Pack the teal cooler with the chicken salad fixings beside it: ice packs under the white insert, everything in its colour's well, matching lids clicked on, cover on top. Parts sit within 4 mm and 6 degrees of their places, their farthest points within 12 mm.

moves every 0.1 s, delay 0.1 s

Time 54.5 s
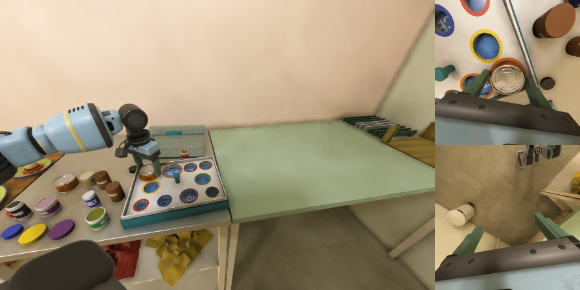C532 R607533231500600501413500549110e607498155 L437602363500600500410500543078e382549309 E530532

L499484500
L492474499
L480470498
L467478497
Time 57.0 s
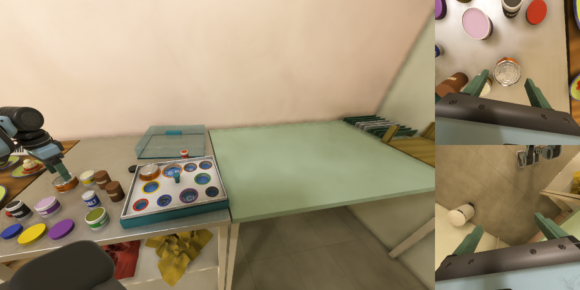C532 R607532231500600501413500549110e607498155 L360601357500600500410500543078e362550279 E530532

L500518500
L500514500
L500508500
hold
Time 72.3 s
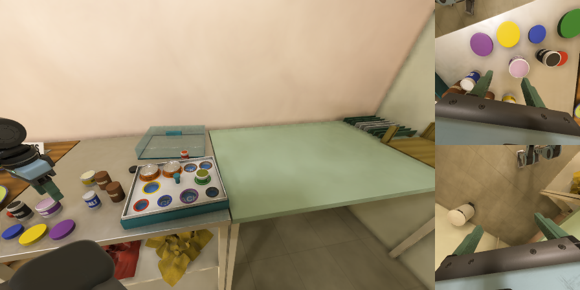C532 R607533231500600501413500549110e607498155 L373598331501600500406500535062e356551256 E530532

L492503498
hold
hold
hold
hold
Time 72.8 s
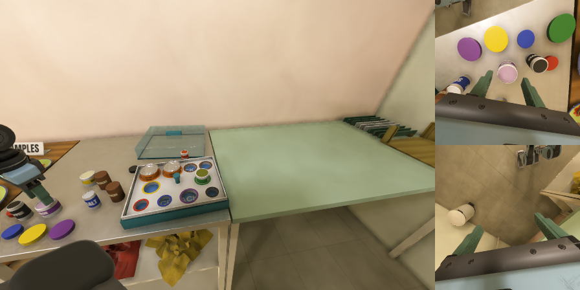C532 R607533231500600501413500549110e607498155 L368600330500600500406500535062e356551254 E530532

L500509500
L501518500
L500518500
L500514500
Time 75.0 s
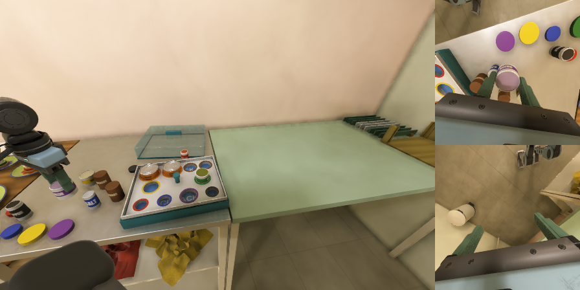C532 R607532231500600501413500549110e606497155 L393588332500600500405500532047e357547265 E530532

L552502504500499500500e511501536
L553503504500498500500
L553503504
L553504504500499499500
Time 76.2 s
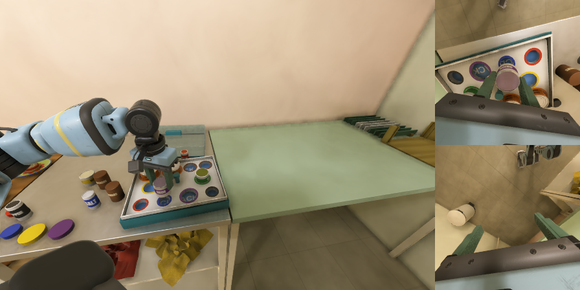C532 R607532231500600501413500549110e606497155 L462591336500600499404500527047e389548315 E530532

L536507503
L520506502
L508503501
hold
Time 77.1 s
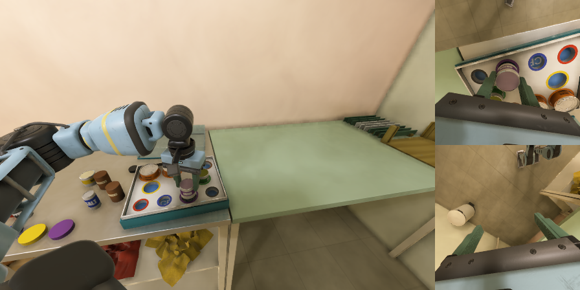C532 R607533231500600501413500549110e606497155 L478595338500600500404500526047e403550323 E530532

L500509500
L500511500
L500509500
L500509500
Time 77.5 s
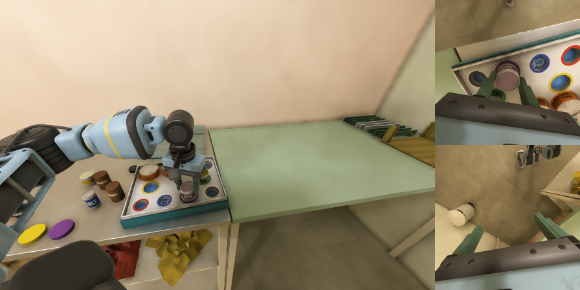C532 R607533231500600501413500549110e606497155 L478599338500600499404500527047e403551323 E530532

L500508500
hold
L500501500
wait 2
L500501500500500499515
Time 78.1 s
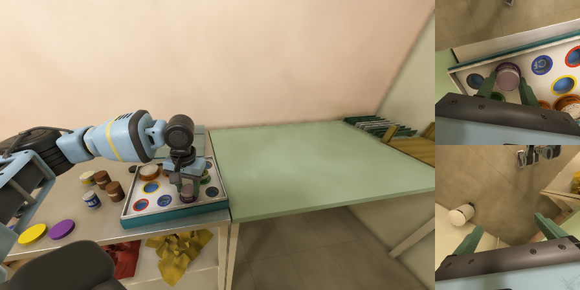C532 R607533231500600501413500549110e606498155 L478601338500600500404500527047e403552323 E530532

hold
hold
hold
L500493500
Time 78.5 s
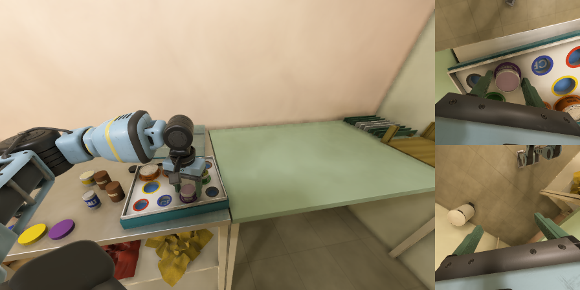C532 R607533231500600501413500549110e606497155 L478601338501600500404501527062e402552323 E530532

L500482500
L493473502500499500500
L480468505500497500500
L466475508500494500500e475489486
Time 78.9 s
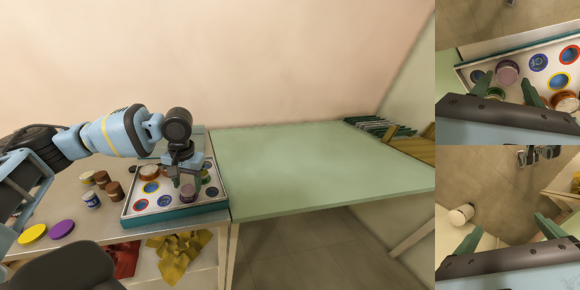C532 R607533231500600501413500549110e606497155 L477595338500600500403501526062e402550323 E530532

L455490510500491500500e467493479
L448500512500489501500
L447503513500489501500
L448504512500489500500
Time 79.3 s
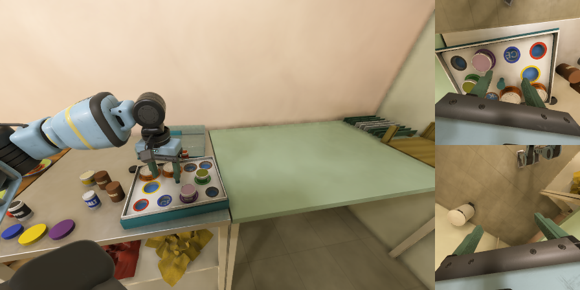C532 R607533231500600501413500549110e607498155 L459589342500600500401500514062e388548314 E530532

L448503512500489500500
L447503513500488500500
L448503513500488501500
L448503512500489501500
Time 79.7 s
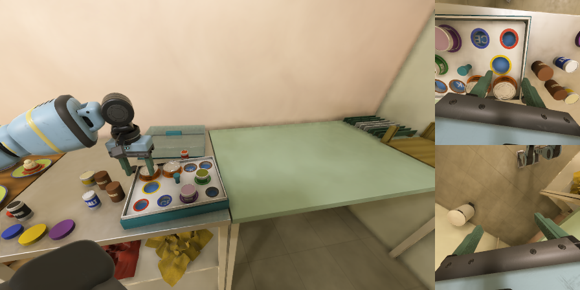C532 R607533231500600501413500549110e607498155 L433590349501600500400501494062e373548299 E530532

L448503512500489500500
L447503513500489500500
L448503513500489500500
L448504512500489501500e491501485
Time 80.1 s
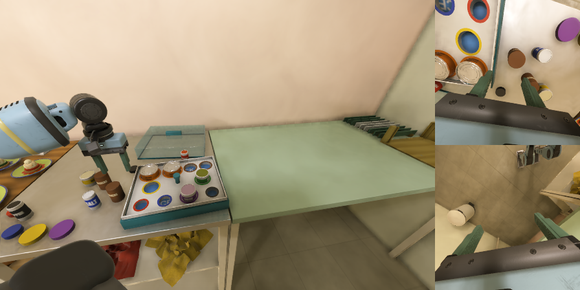C532 R607533231500600501413500549110e607498155 L410591354501600500402501478062e367548290 E530532

L447504512500489501500e493502488
L449505512500490500500e494503492
L451509512501491500500
L460514510501494501500
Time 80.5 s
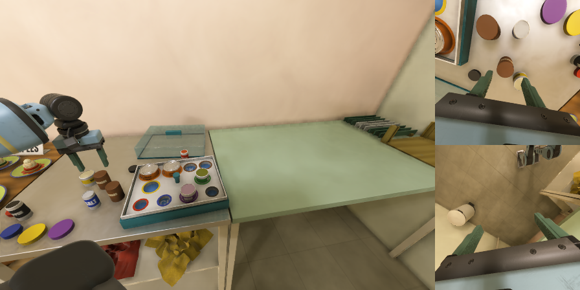C532 R607532231500600501413500549110e606497155 L388593359501600500407501463062e365548286 E530532

L475517506500497501500
L488514503
hold
hold
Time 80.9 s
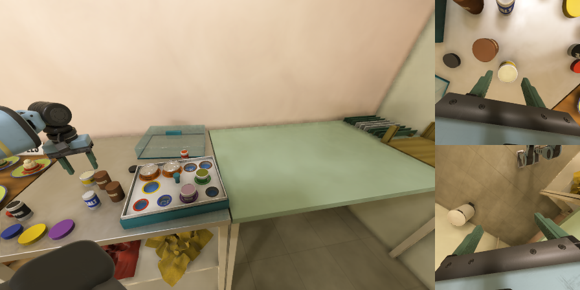C532 R607533231500600501413500549110e606497155 L378599362500600500409500459062e365548285 E530532

hold
hold
hold
L500510501
L501519501
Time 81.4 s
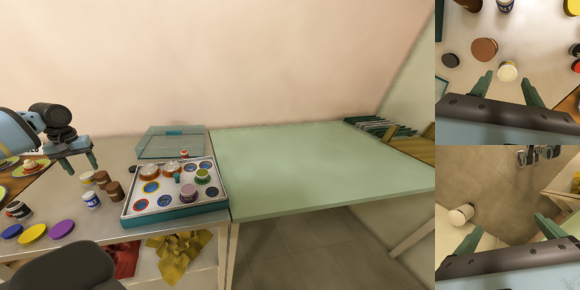C532 R607533231500600501413500549110e606497155 L378600362500600500409500459062e365548286 E530532

L501519500
L500514500
L500508500
hold
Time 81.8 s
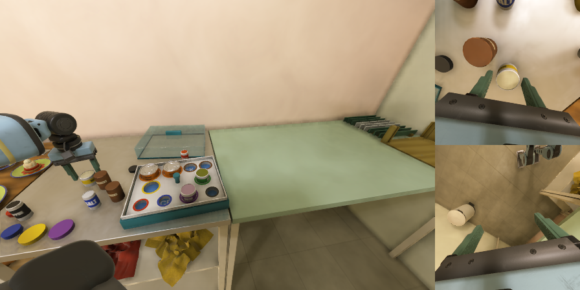C532 R607533231500600501413500549110e606497155 L378607362500600500409500459062e365548286 E530532

hold
hold
L500500500500500500482
hold
hold
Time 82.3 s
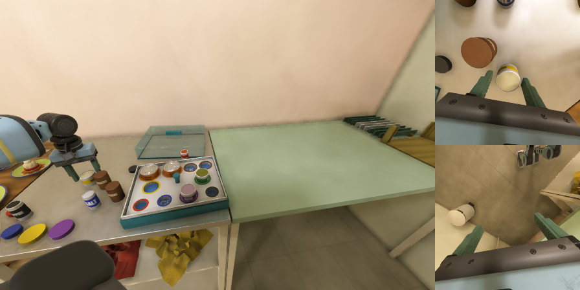C532 R607533231500600501413500549110e606497155 L378607362500600500409500459060e365548286 E530532

hold
L500494500
L500484500
L501471499
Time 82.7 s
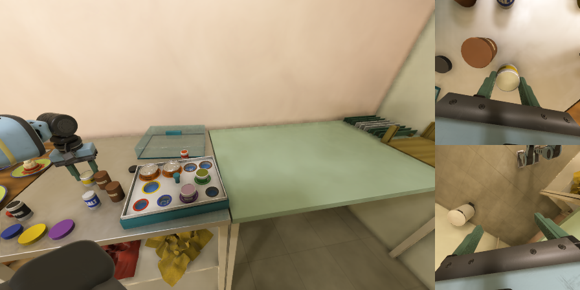C532 R607533231500600501413500549110e606497155 L378606362500600500409500459047e365548286 E530532

L504459498
L513456497
L525463495
L536475492
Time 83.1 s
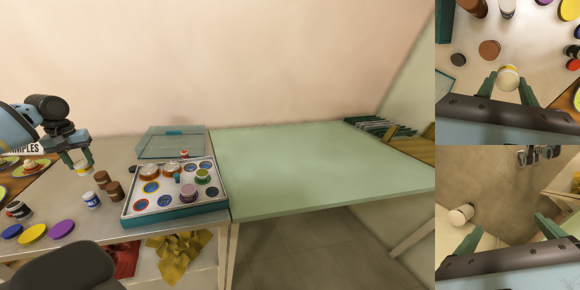C532 R607533231500600501413500549110e606497155 L381591361500600500409500459047e365547286 E530532

L545487490
L548495489
L549497489
L550498488
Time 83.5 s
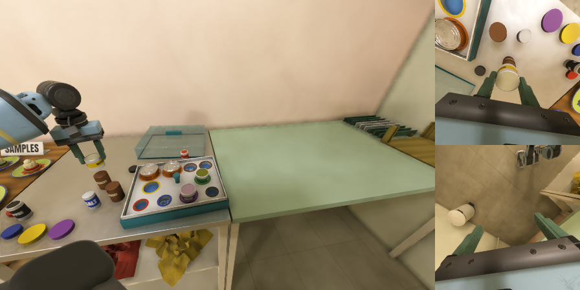C532 R607533231500600501413500549110e606497155 L399584357500600500409500459047e366547289 E530532

L549498489
L549500489
L550502489
L549507489
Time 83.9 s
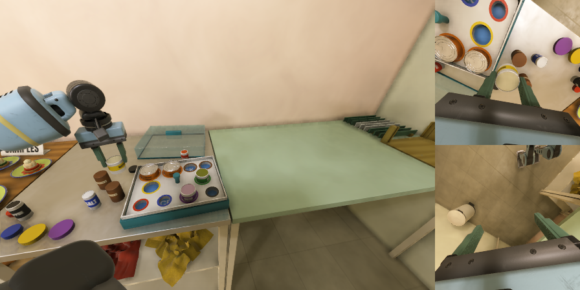C532 R607533231500600501413500549110e606497155 L420583352500600500409500459047e371548296 E530532

Re500500500 L547513489e516500520
L539519491e514500516
L527523494e509502510
L514522497
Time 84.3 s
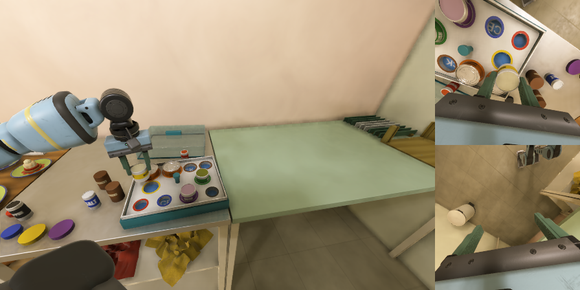C532 R607533231500600501413500549110e606497155 L440588347500600500409500459047e378548305 E530532

L505513499
L501506500
hold
hold
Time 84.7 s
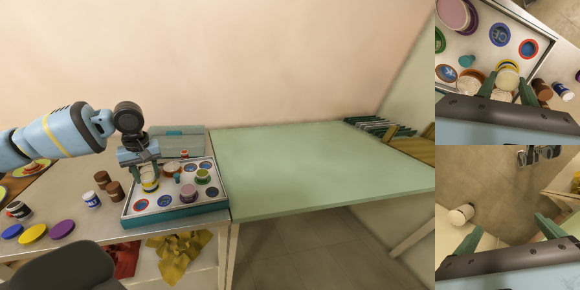C532 R607533231500600501413500549110e607498155 L444595347500600500409500459047e379549306 E530532

hold
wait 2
L500506500
L500512500
L500514500
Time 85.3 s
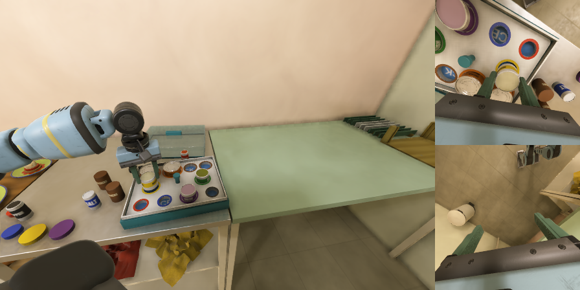C532 R607533231500600501413500549110e606498155 L444597347500600500409500459047e379550306 E530532

L500512500
L500507500
hold
hold
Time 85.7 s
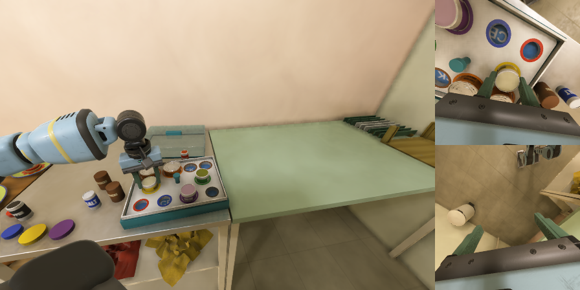C532 R607533231500600501413500549110e606498155 L444601347500600500409500459047e379551306 E530532

L500500500500500500515
hold
hold
hold
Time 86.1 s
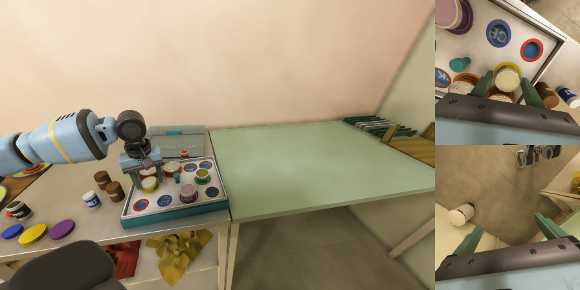C532 R607533231500600501413500549110e606498155 L444601347500600500409500459062e379551306 E530532

L500494500
L500484500
L495474501500503500500
L486469503500508500500
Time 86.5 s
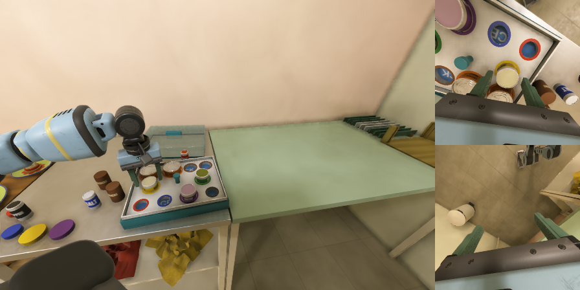C532 R607533231500600501413500549110e606498155 L443595347500600500408500460062e378550306 E530532

L476475505500513500500
L468489507500516500500
L464500507500518500500
L464504507500518500500
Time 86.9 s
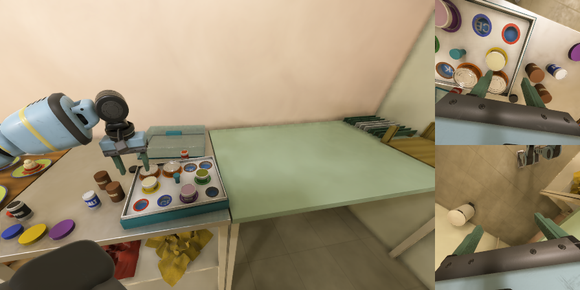C532 R607533231500600501413500549110e606498155 L433588349500600500402500479062e375548302 E530532

L465505508500518500500
L464504508500518500500
L463504507500518501500
L464505507500518501500
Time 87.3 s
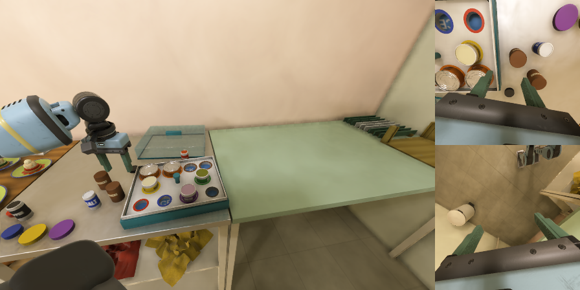C532 R607533231500600501413500549110e607498155 L415590353500600500400500509062e368548292 E530532

L464505508500518500500e492501488
L463506508500517500500e493502489
L466507507500513500500e494501490
L474509506500507500500e496501493
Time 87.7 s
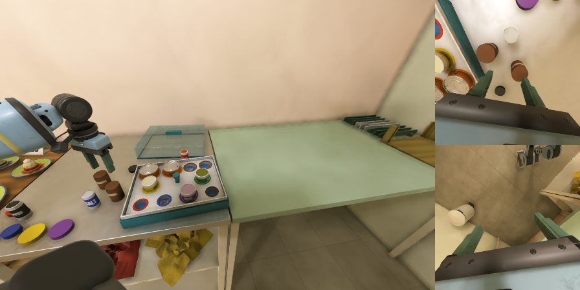C532 R607532231500600501413500549110e606497155 L401592356500600500405501531062e366548288 E530532

L484508504
hold
hold
hold
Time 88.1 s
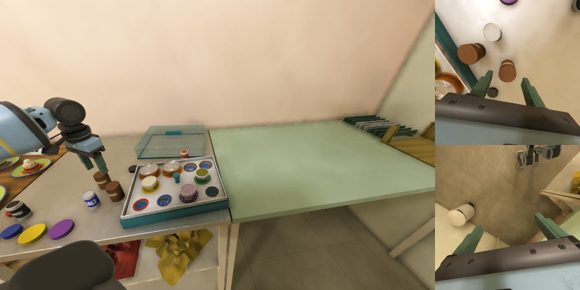C532 R607532231500600501413500549110e606497155 L395595357501600500406501534062e365548286 E530532

L500500500
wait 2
L500510500500500500494
L500519500
L500520501
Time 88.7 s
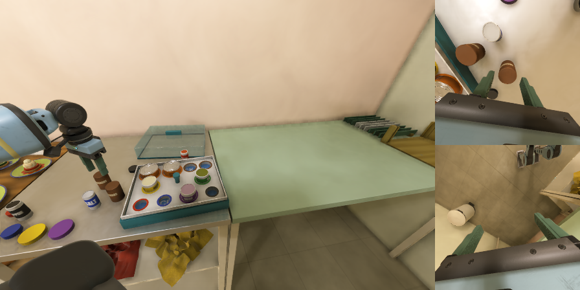C532 R607532231500600501413500549110e606497155 L395598357500600499406501534056e365548286 E530532

L500516501
L500509500501500500500
hold
hold
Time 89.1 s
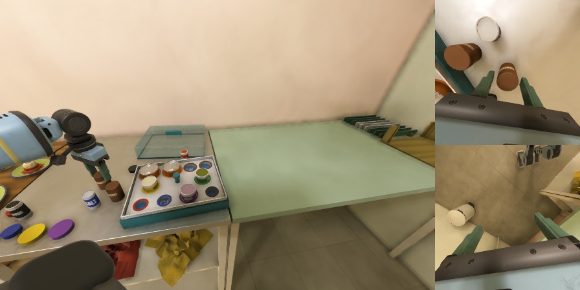C532 R607532231500600501413500549110e606497155 L395603357500600500406500534056e365548286 E530532

hold
L500500500500500500482
hold
hold
hold
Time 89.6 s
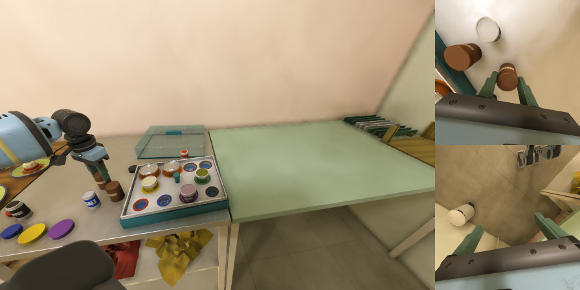C532 R607532231500600501413500549110e606497155 L395603357500600500406500534041e365548286 E530532

L500498500
L502488501
L506477501500501500500
L517469503500502500500
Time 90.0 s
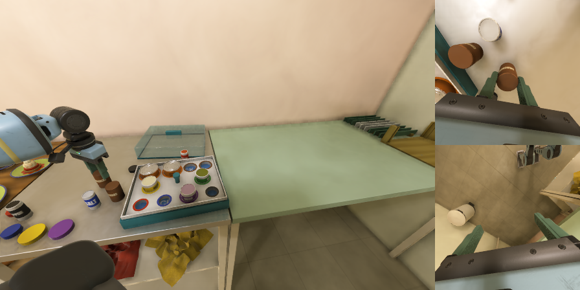C532 R607532231500600501413500549110e606497155 L396598357500600500406500535041e365548286 E530532

L530465506500503500500
L541470508500504501500
L547479509499505501500
L551486510500505500500
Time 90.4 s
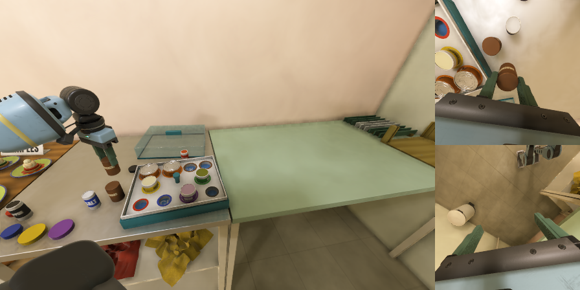C532 R607532231500600501413500549110e606497155 L412586360499600500408500540041e371548297 E530532

L552490511500505499500e525498532
L551494510500505500500e527496531
L553496511500505500500e530495530
L553498511500505500500e534499529
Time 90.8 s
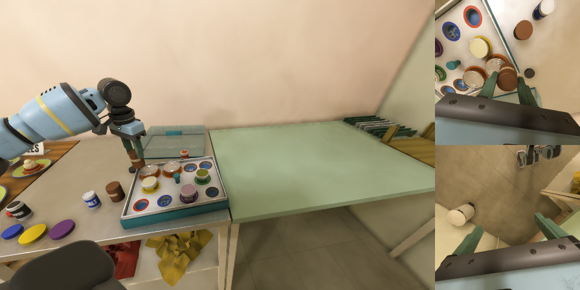C532 R607533231500600501413500549110e606497155 L432583364499600500411500546041e380547307 E530532

L553497510500505499500e536499528
L552498510500505499500e538498526
L552498510500505500500e540496524
L552500510500505500500
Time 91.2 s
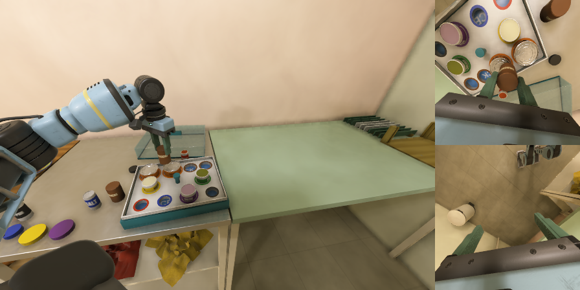C532 R607533231500600501413500549110e606497155 L458582369500600499415500553041e400546322 E530532

L549504510501504500500
L535515507501503499500
L519525503
L507522501500501500500
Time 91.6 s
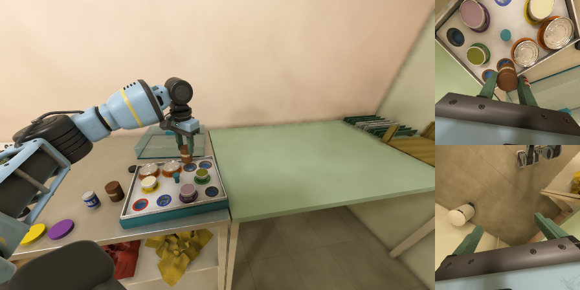C532 R607532231500600501413500549110e606497155 L473586372500600500418500557041e411546327 E530532

L501511501
hold
hold
hold
L500500500
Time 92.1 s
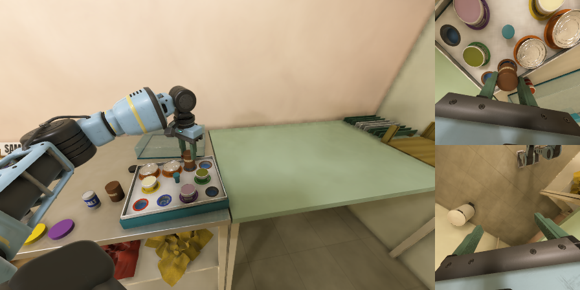C532 R607532231500600501413500549110e606497155 L474591373500600500418500558041e413549327 E530532

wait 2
L500506500
L500513500
L500515500
L500512500
